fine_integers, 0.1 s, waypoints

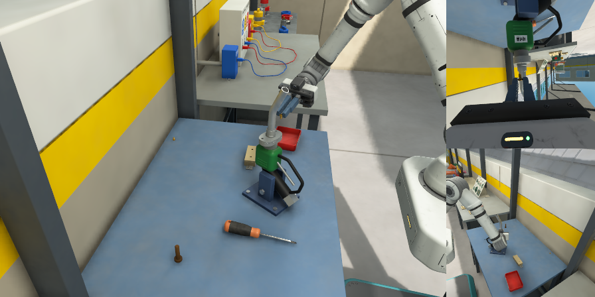R 517 -123 267, 36 88 -32, -93 37 -1, 10. Base. Camera 448 816 744, 22 -81 -55, -97 -26 0
51715,-12270,26741,-11166,16354,7797,994,0,0,0

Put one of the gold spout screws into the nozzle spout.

52030,-10088,25783,-11183,16184,8014,708,-9,0,0
